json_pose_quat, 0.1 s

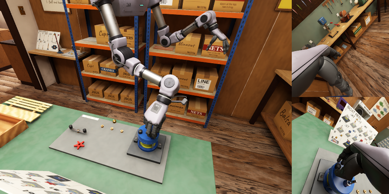R 482 -387 134, -1 -4 -100, -5 -100 4, 22, tips 15 28 124, 22 65 125, 5 65 125, -11 40 65, -27 38 59. L 531 326 354, 0 0 -100, -100 0 0, 96, tips 15 12 123, 26 -105 124, 5 -106 125, -16 -106 122, -40 -102 103. Base. Camera 679 -793 612, -45 71 -55, 83 55 4
{"right": {"position": [0.482, -0.387, 0.134], "rotation": [0.020, 1.000, -0.024, -0.004], "gripper": 0.022, "thumb": [0.015, 0.028, 0.124], "index": [0.022, 0.065, 0.125], "middle": [0.005, 0.065, 0.125], "ring": [-0.011, 0.040, 0.065], "little": [-0.027, 0.038, 0.059]}, "left": {"position": [0.531, 0.326, 0.354], "rotation": [0.001, 0.707, -0.707, 0.001], "gripper": 0.096, "thumb": [0.015, 0.012, 0.123], "index": [0.026, -0.105, 0.124], "middle": [0.005, -0.106, 0.125], "ring": [-0.016, -0.106, 0.122], "little": [-0.040, -0.102, 0.103]}, "base": [0.000, 0.000, 0.000]}

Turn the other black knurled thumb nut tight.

{"right": {"position": [0.482, -0.388, 0.135], "rotation": [0.023, 0.975, 0.220, 0.006], "middle": [0.005, 0.064, 0.125], "ring": [-0.011, 0.040, 0.066]}, "left": {"rotation": [0.000, 0.707, -0.707, 0.001]}}
